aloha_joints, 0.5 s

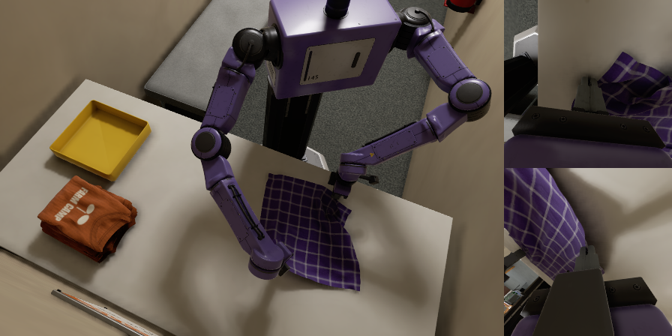R joints 60 36 115 59 -58 -106 24, 574 -249 52, -19 32 -93, 42 -83 -37, 2. L joints 94 11 55 102 -76 -65 -12, 387 4 14, 0 0 -100, 87 -50 0, 4. Torso joints 777. Base. Camera 812 -414 1093, -47 12 -87, 21 98 2
[1.634, 0.198, 0.955, 1.776, -1.335, -1.132, -0.205, 0.04, 1.049, 0.634, 2.006, 1.027, -1.016, -1.856, 0.412, 0.02, 0.777, 0.000, 0.000, 0.000]

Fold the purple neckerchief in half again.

[1.626, 0.195, 0.953, 1.767, -1.335, -1.130, -0.211, 0.08, 1.050, 0.641, 1.982, 0.942, -1.107, -1.785, 0.299, 0.06, 0.777, 0.000, 0.000, 0.000]
